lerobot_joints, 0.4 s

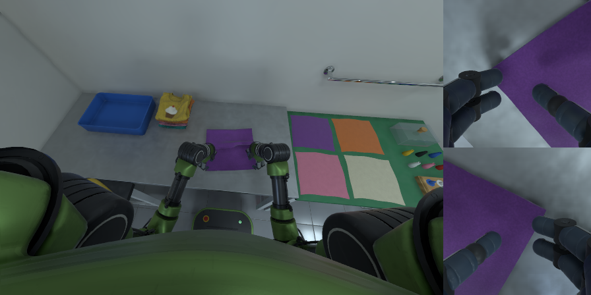R joints -10 -13 128 18 -79 154, 414 -129 52, 0 0 -100, -78 -62 0, 28, tips 0 -23 145, 12 22 147, -12 21 147. L joints -18 -16 130 10 -76 166, 388 99 52, 0 0 -100, 83 -56 0, 27, tips 0 23 145, 12 -21 147, -12 -22 147. Torso joints 598. Base. Head 5 62. Camera 96 6 784, 47 4 -88, 9 -100 0
{"right_j1.pos": -9.8, "right_j2.pos": -12.6, "right_j3.pos": 127.6, "right_j4.pos": 18.3, "right_j5.pos": -79.1, "right_j6.pos": 153.8, "right_grip.pos": 22, "right_thumb_x.pos": 0.0, "right_thumb_y.pos": -23.0, "right_thumb_z.pos": 145.0, "right_index_x.pos": 11.5, "right_index_y.pos": 21.8, "right_index_z.pos": 146.7, "right_middle_x.pos": -11.5, "right_middle_y.pos": 21.4, "right_middle_z.pos": 146.5, "left_j1.pos": -18.4, "left_j2.pos": -15.8, "left_j3.pos": 130.3, "left_j4.pos": 10.1, "left_j5.pos": -75.7, "left_j6.pos": 165.6, "left_grip.pos": 21, "left_thumb_x.pos": 0.0, "left_thumb_y.pos": 22.5, "left_thumb_z.pos": 145.4, "left_index_x.pos": 11.5, "left_index_y.pos": -21.4, "left_index_z.pos": 146.8, "left_middle_x.pos": -11.5, "left_middle_y.pos": -21.7, "left_middle_z.pos": 146.6, "t1.pos": 597.6, "forward.pos": 0.0, "left.pos": 0.0, "turn_left.pos": 0.0, "pan.pos": 5.1, "tilt.pos": 62.0}

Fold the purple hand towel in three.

{"right_j1.pos": -9.6, "right_j2.pos": -13.0, "right_j3.pos": 125.8, "right_j4.pos": 18.6, "right_j5.pos": -77.1, "right_j6.pos": 152.9, "right_grip.pos": 22, "right_thumb_x.pos": 0.0, "right_thumb_y.pos": -23.1, "right_thumb_z.pos": 145.0, "right_index_x.pos": 11.5, "right_index_y.pos": 22.0, "right_index_z.pos": 146.2, "right_middle_x.pos": -11.5, "right_middle_y.pos": 21.3, "right_middle_z.pos": 146.6, "left_j1.pos": -18.5, "left_j2.pos": -16.4, "left_j3.pos": 128.6, "left_j4.pos": 10.1, "left_j5.pos": -73.5, "left_j6.pos": 165.2, "left_grip.pos": 22, "left_thumb_x.pos": 0.0, "left_thumb_y.pos": 22.3, "left_thumb_z.pos": 145.3, "left_index_x.pos": 11.5, "left_index_y.pos": -21.5, "left_index_z.pos": 147.0, "left_middle_x.pos": -11.5, "left_middle_y.pos": -21.5, "left_middle_z.pos": 147.3, "t1.pos": 597.6, "forward.pos": 0.2, "left.pos": 0.0, "turn_left.pos": 0.0, "pan.pos": 5.1, "tilt.pos": 62.0}
